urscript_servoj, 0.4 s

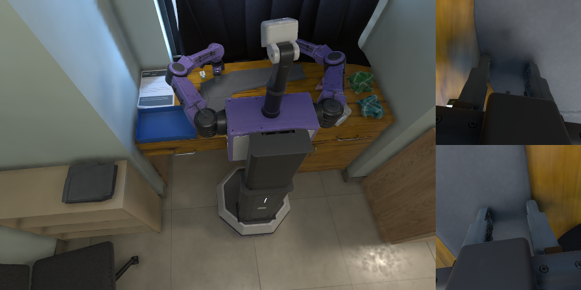R joints 91 27 71 61 -54 -88 -33, 629 -209 19, 0 0 -100, 100 1 0, 45. L joints 96 31 65 75 -55 -83 -24, 589 181 20, 0 0 -100, -100 -1 0, 45. Torso joints 657. Base. Camera -494 203 1179, 47 1 -88, -7 -100 -4
servoj([1.5804, 0.4795, 1.2387, 1.0615, -0.9470, -1.5356, -0.5781]) # right
rq_move(133) # right
servoj([1.6732, 0.5333, 1.1310, 1.3141, -0.9600, -1.4462, -0.4227]) # left
rq_move(133) # left
set_torso([0.657])
set_base([0.000, 0.000, 0.0000])

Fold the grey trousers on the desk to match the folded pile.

servoj([1.5675, 0.4713, 1.2349, 1.0469, -0.9530, -1.5212, -0.5889]) # right
servoj([1.6584, 0.5253, 1.1263, 1.2996, -0.9683, -1.4301, -0.4335]) # left
set_base([0.000, 0.000, -0.0004])
